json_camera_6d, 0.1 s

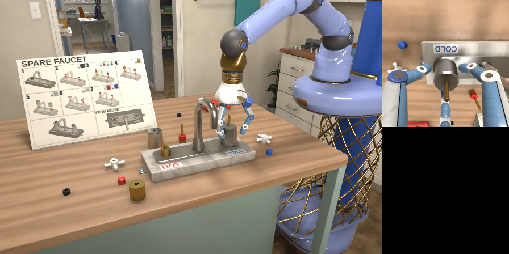R 116 7 873, 0 91 41, -99 -6 13, 62, tips 0 -39 147, 34 19 147, -34 19 147. Base. Camera 1290, -1 -91 -41
{"arm": {"position": [0.116, 0.007, 0.873], "rotation": [-0.142, 0.406, -0.903, -0.990, -0.057, 0.130], "gripper": 0.062, "thumb": [0.000, -0.039, 0.147], "index": [0.034, 0.019, 0.147], "middle": [-0.034, 0.019, 0.147]}, "base": [0.000, 0.000, 0.000]}

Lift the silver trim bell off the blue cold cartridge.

{"arm": {"position": [0.116, 0.007, 0.873], "rotation": [-0.142, 0.406, -0.903, -0.990, -0.057, 0.130], "gripper": 0.051, "thumb": [0.000, -0.034, 0.147], "index": [0.029, 0.017, 0.147], "middle": [-0.029, 0.016, 0.147]}, "base": [0.000, 0.000, 0.000]}
